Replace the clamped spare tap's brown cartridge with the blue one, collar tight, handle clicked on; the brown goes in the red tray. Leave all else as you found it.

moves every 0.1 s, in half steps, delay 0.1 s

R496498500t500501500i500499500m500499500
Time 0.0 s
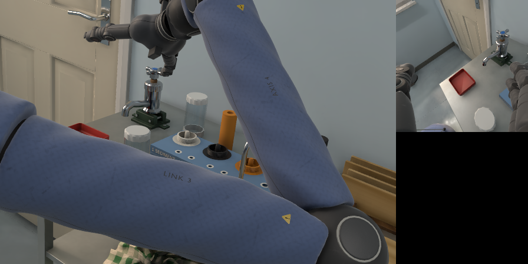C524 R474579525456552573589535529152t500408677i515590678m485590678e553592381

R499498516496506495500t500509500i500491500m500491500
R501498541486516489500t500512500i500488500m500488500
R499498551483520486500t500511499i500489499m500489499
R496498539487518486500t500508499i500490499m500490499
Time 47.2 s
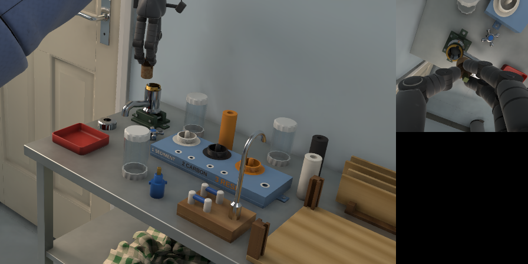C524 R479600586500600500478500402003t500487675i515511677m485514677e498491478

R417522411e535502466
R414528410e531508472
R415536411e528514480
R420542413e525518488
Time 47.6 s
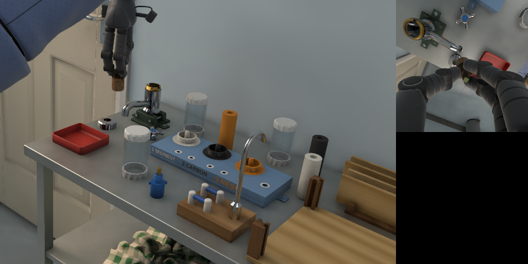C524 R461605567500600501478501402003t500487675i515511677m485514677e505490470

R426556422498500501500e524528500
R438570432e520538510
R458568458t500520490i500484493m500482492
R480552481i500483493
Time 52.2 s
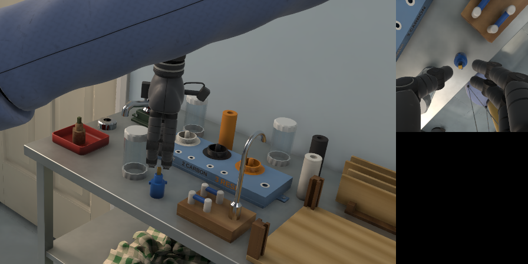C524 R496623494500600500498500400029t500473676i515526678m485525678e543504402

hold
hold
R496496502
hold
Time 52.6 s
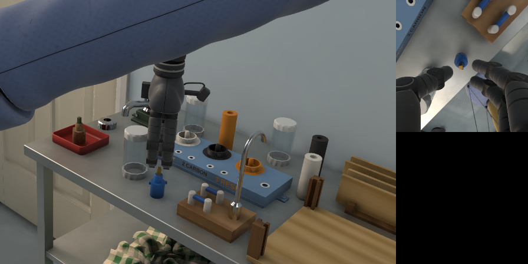C524 R496624494500600500498500400029t500473676i515526678m485525678e543504403

hold
hold
R498512505
R498526510
R497536508
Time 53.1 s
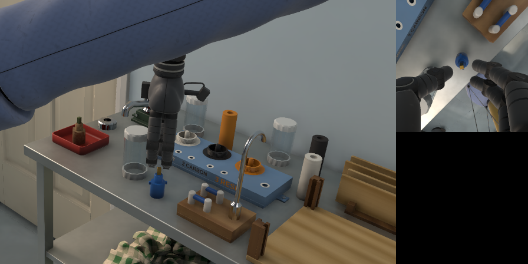C524 R496625495500600500498500400029t500473676i515526678m485525678e543504404

R496538502
R497532499
R497524499e504512505
R497512499e501506502
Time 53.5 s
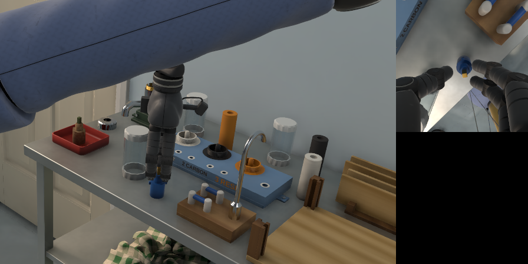C524 R496633496499600500498500400029t500473676i515526678m485525678e545509407

hold
hold
hold
Rt500504500i500496500m500496500
Ri500495500
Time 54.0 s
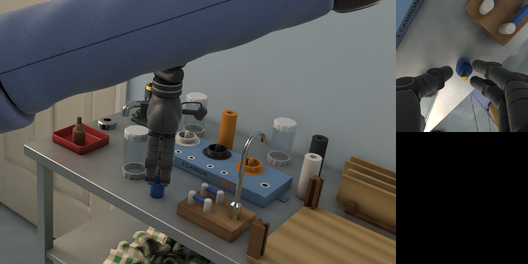C524 R496635496500600500498500400029t500473676i515526678m485525678e544509408

R496496500t500504500i500495500m500495500
Rt500504500i500495500m500495500
Rt500504500i500495500m500495500
Rt500504500i500495500m500495500
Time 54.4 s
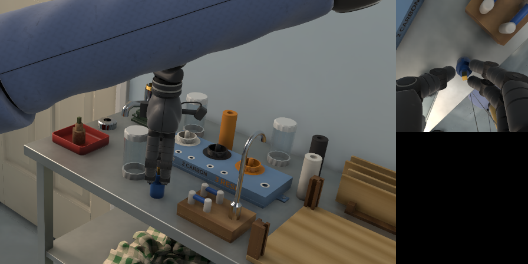C524 R496635496500600500498500400019t500478676i515520678m485520678e544509408

Rt500504500i500495500m500495500
Rt500504500i500494500m500495500
Rt500504500i500494500m500495500
Rt500501500i500499499m500499500
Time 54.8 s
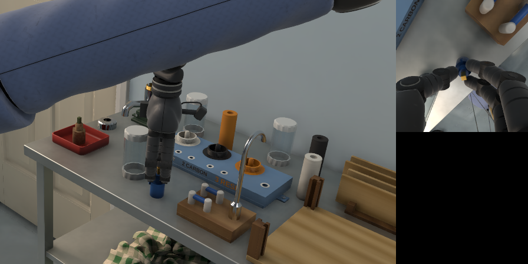C524 R496635496500600500498500400010t500483677i515515679m485514678e544509408

Rt500508497i500493497m500494498
Rt500517492i500487494m500488494
R498494501t500523489i500482492m500483492
R498476501t500521489
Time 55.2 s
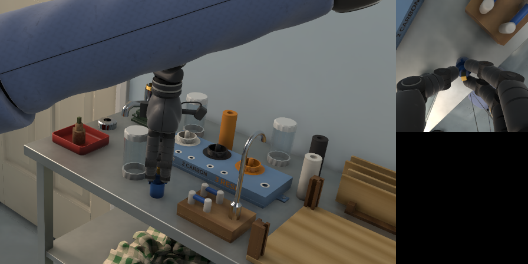C524 R496635496500600500498500400006t500485676i515513678m485513678e544509408

R497450499t500516493i500486495m500487495
R497418503501502497500t500514494i500488495m500489496
R494394511499506498500e480448481
R492392539498514501500t500515493i500486494m500488495e471444509
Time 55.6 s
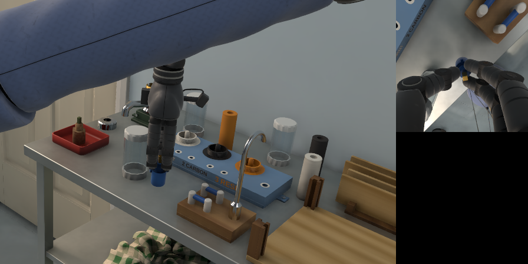C524 R496625496500600501498501400004t500486676i515513678m485512678e543504405

R490402569500520500500t500517492i500485493m500486494e467448539
R488422594500524500500t500519491i500483493m500484493e467460566
R487438605500528500500t500520490i500482492e463468583
R486452612500530500500
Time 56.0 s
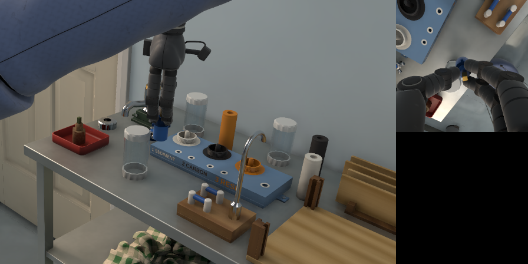C524 R494604510500600500484500401004t500486676i515512678m485512677e536492412

R484458613500532500500
R482464614500534500500e451478595
R484470613501534497500e435464594
R485470615503532497500e437474593
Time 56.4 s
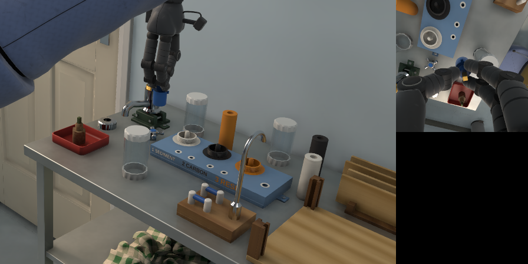C524 R492595535499600499460499408004t500486676i515512678m485512677e526487433

R484472618502532499500e444496594
R486476619502532499500e444510598
R486480619502532499500e440514600
R485482619502528499500
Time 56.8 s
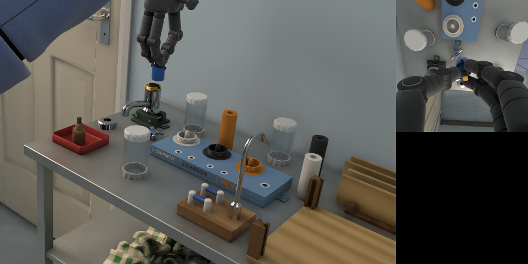C524 R489590561500600499439499421004t500486676i515512678m485512677e511484455

R485486619504524498500
R485498606503520497500e419514592
R487512587501514497500e423512577
R491538553502508499500
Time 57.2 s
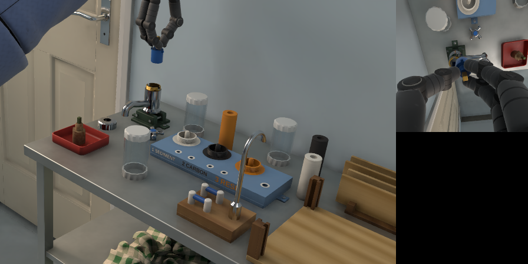C524 R487588586500600499425499434004t500486676i515512678m485512677e495486477

R498566519
R504574498
R501558497
R495532498
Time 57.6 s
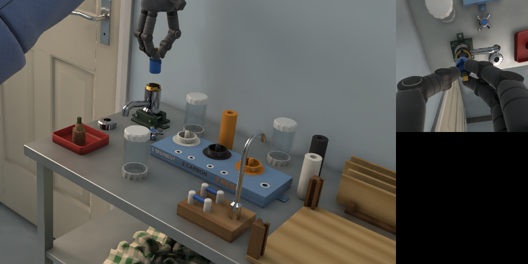C524 R486600593500600499423499437004t500486676i515512678m485512677e493493484

R495508498501500497500
hold
R497496499
hold
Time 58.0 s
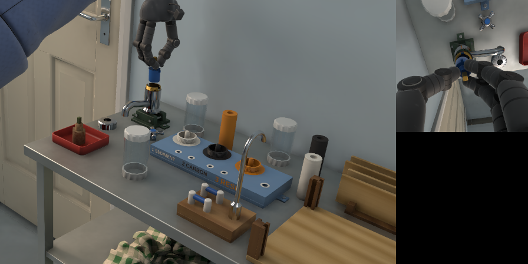C524 R486604593501600500423500436004t500486676i515512678m485512677e495495484

hold
R497498499
R497498499
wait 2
R499516498497504503500
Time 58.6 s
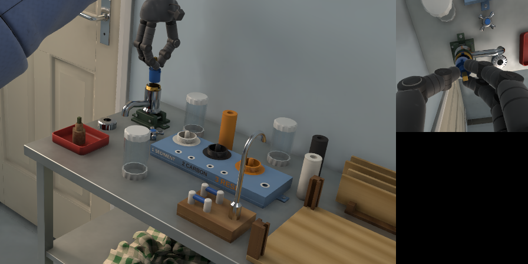C524 R486604593501600500423500436004t500486676i515512678m485512677e495496484

R499534498493508508500
R500542500m500483492
R497540499
R497538497
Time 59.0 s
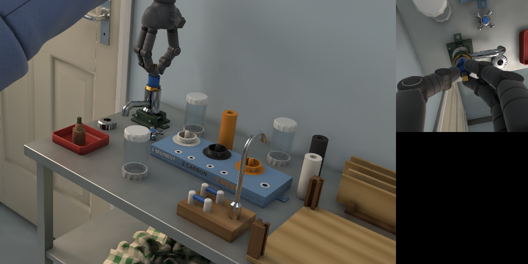C524 R486610593497600496421495439003t500486675i515512678m485511677e495500487

R497530499
R497518499e499512507
hold
hold
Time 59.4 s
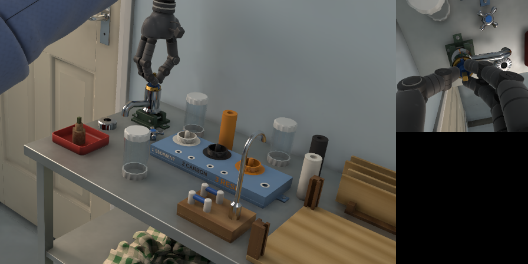C524 R486616593497600496421495439003t500486675i515512678m485511677e497503488

R497502499500502500500
hold
R497502499500500500500
hold
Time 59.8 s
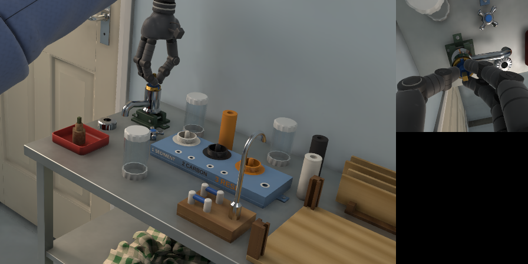C524 R486616593496600496420495440003t500486675i515512678m485511677e496503488

R497506497
R497512497
R497516499
R497520499
Ri500483493m500485494
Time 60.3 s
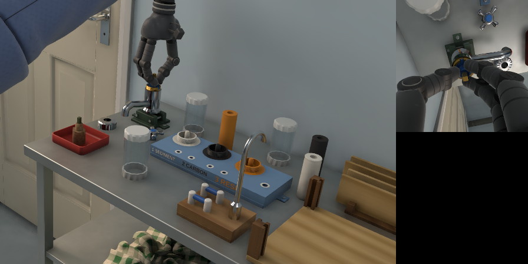C524 R486616593496600497420495440003t500486675i515512677m485511677e497504488

hold
hold
R497508497t500510496i500491497m500492497
R497500497500498500500t500499500i500499500m500499500
R497500497t500499500i500501500m500501500
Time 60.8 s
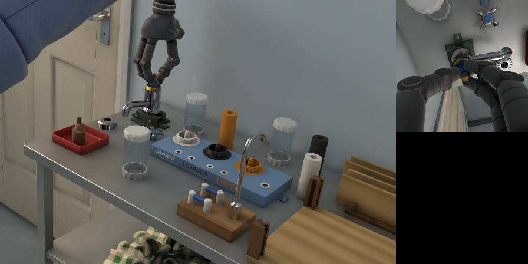C524 R486616593496600497420495440003t500486675i515512677m485511677e497504488

R497496497t500498500i500502500m500502500
R497474497t500497500i500504500m500504500
R497448497t500491500i500510500m500510500
R495422498t500482501i500520500m500520500
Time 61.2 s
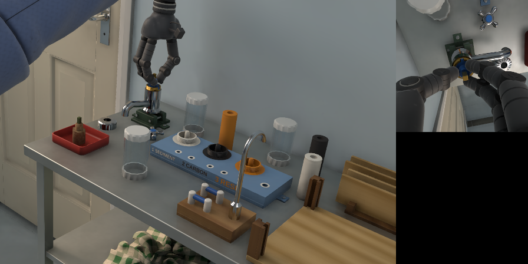C524 R486615593496600496421495439009t500483675i515516678m485514677e497503487

R489420494t500479501i500522500m500523500
R465450481499496498500i500515500m500517501
R441488468501492497500e501480484
R420526455502486499500e517494484
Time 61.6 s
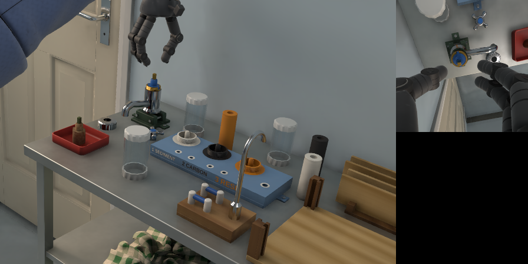C524 R483600591497600497422496438052t500462676i515537678m485536678e494495484

R411550451502482499500
R414574452504482498500
R425588457504482498500
R446600470502482499500
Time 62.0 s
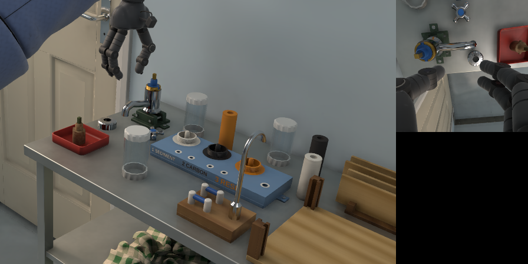C524 R466611581499600499429499429056t500460676i515539678m485539678e499495481

R463600482502484499500e509550524
R480582490500490500500
R490554493500494500500
R497526497
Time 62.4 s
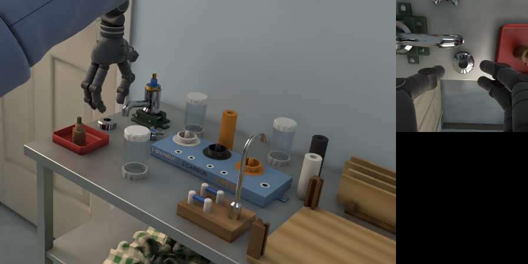C524 R457632577500600499438500422056t500460676i515539678m485539678e501504485

hold
hold
hold
hold
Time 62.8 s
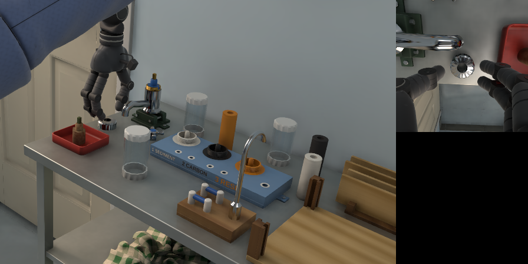C524 R457636576500600500439500421056t500460676i515539678m485539678e501506485

R496516502
R496532502
R496538502
R498530501502500499500
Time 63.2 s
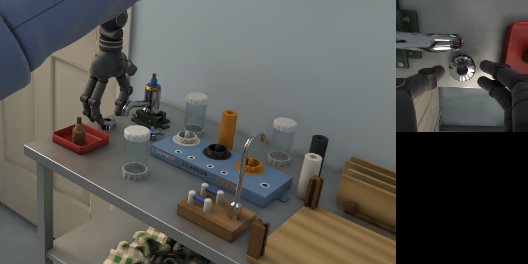C524 R457640577500600499439500421056t500460676i515539678m485539678e502509487

R497516499
hold
hold
hold
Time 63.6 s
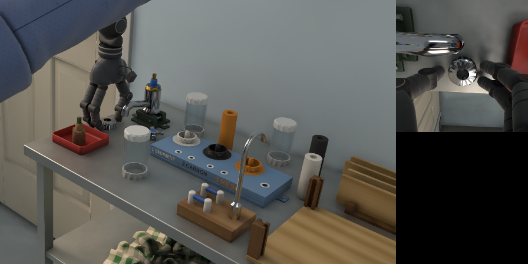C524 R457644577500600500439500421056t500460676i515539678m485539678e502512488

Rt500504500i500496500m500496500
R500498500m500495500
Rt500504500i500495500m500495500
Rt500504500i500495500m500495500
Rt500504500i500496500m500495500
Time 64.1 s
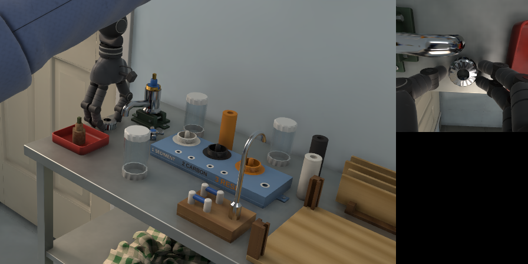C524 R457644577500600500439500421049t500463676i515535678m485535678e502512488

Rt500504500i500496500m500495500
Rt500499500i500496500m500499500
Rt500506498i500496499m500495498
R498498501t500521493i500486496m500484495
Rt500534487i500477492m500475491
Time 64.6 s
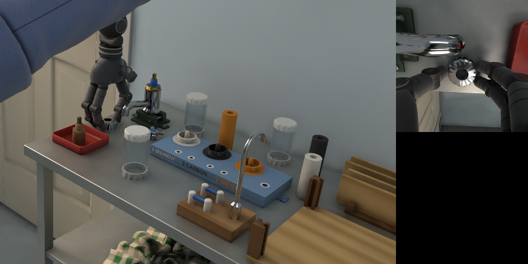C524 R457644577500600500439500421043t500465676i515531678m485531678e502512488

R497494499t500535485i500474490m500472490
R497474499500496500500t500534486i500473491m500471490
R498448501500484500500i500472490e491466489
R501420502500454500500e479438483
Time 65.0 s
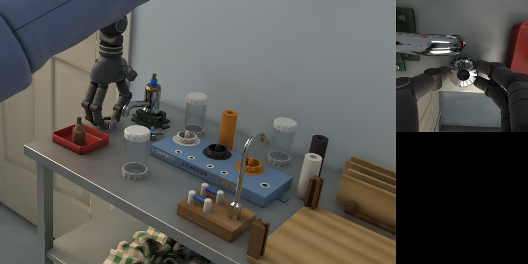C524 R457642577500600500440500420038t500469675i515530677m485530678e502511487

R506402504500422500500e468420479
R512406508500408500500e462422480
R517420512500408500500e461432483
R520432515500408500500
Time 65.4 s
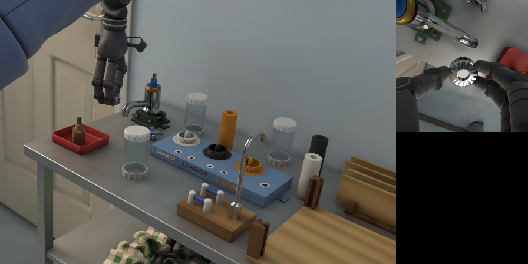C524 R459624578500600500486500401038t500469675i515530677m485530678e496494482

R525438517499408498500
R530444517499408498500
R534446522500408500500e451452494
R537448523500408500500e441450496
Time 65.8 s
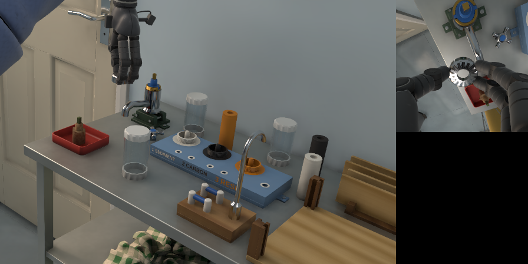C524 R465610582500600500552500415038t500469675i515530677m485530678e487481479

R545450526502410499500e442460503
R554454530502410499500
R557466533500416500500
R554486532502434499500e492520526
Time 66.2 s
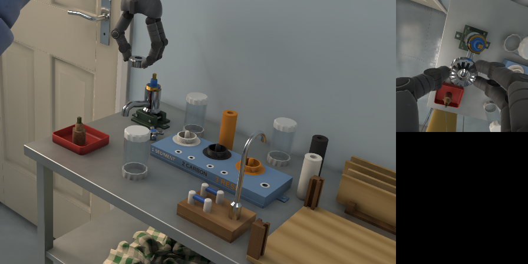C524 R476600587500600500595500468038t500469675i515530677m485530678e475472478

R540514525502456499500e525542526
R522538510502478499500e544554524
R504542500e540548519
R495522498e522530514
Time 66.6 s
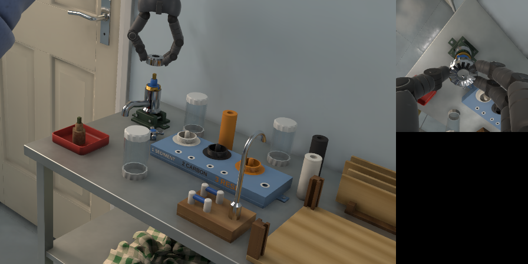C524 R485602593499600500600501504038t500469675i515530677m485530678e478477482

Re505514511
hold
hold
hold
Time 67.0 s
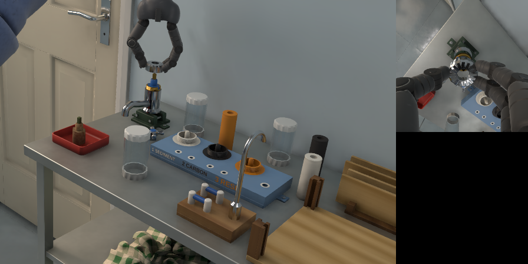C524 R485605593500600500600500504038t500469675i515530677m485530678e481480483

R499520498e515526513
R497538499e521538517
R497546499e517536518
R496538500e510528517
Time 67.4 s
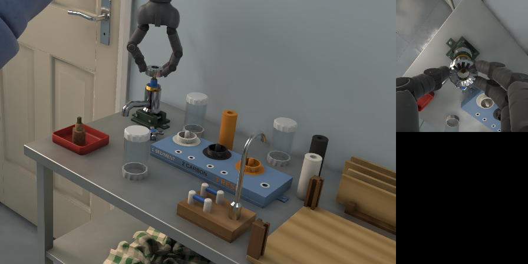C524 R485610593500600500600500503038t500469675i515530677m485530678e483484484

R497528499e507524515
R497522499499502498500e506524513
R497512499502516499500e509522511
R496502502502532499500e514520507
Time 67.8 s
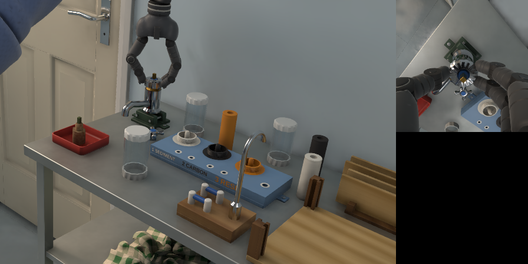C524 R485617592500600500600500503038t500469675i515530677m485530678e485488486

R498502501500550500500
R498502501501568502500
R498502501501590502500
R498502501499604503500
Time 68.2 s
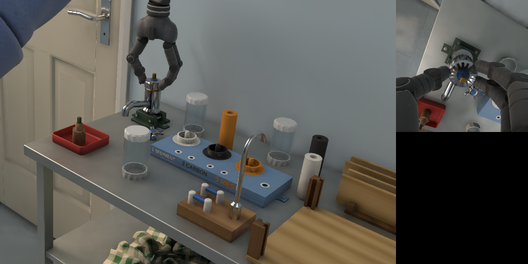C524 R485618593501600501595499468038t500469675i515529677m485530678e489491486

R499502503499608503500
R498502501500608500500
R498502501500608500500
R498502501501606502500e525544506
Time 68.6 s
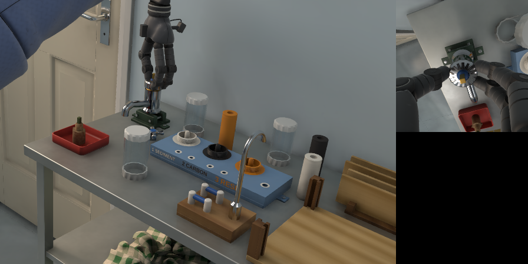C524 R485618593501600500544499410038t500469675i515529677m485530678e496500486

R500502500501604502500
R499502498502604499500
R497502499502602499500
R499502498500602500500
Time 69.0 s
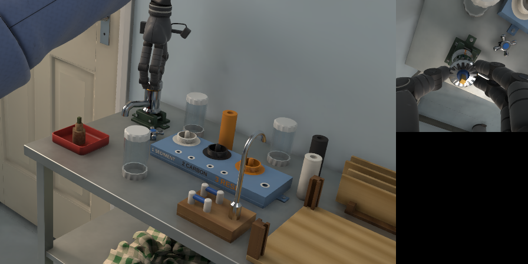C524 R486618593500600499468500405038t500469675i515529677m485530678e501507486

R499500498500602500500e514536507
R497502499500602500500
R497500499502600499500
R499500498499600498500
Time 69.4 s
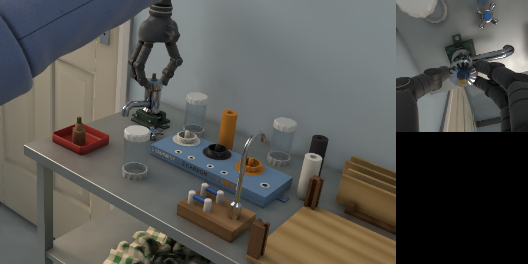C524 R486618593499600499411499454038t500469675i515529677m485530678e505514487

R499500498499600498500e508530507
R497500499499598498500
R497500497500596500500
R497500499500594500500e505520502
